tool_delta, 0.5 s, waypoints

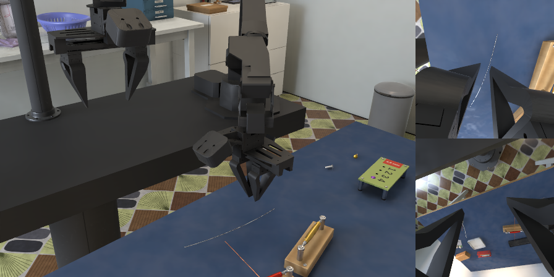R -154 226 597, -4 100 -2, 82 4 57, 66. L 81 417 613, 2 100 -1, 60 -2 -80, 16. Camera 1268, 0 45 89, 100 0 0

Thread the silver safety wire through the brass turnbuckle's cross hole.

R500500500 L495513535503501499500
